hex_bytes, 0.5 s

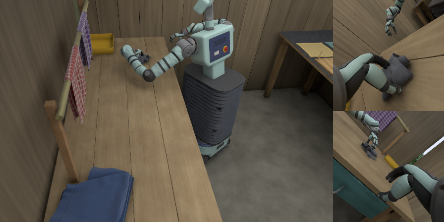R 103 1030 2091, -42 91 -7, -90 -42 -13, 40, tips 13 13 104, 18 66 105, 4 66 105. L -176 1061 1858, 18 94 31, -46 35 -81, 64, tips 13 -1 104, 18 -77 106, 4 -78 105. Base. Camera 1893, 2 66 75, 100 -4 0

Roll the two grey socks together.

8008008008008008007EE8008008008008008008008008007F87F18458118047FF4D17FF7B38008018368007FF83C800800800800
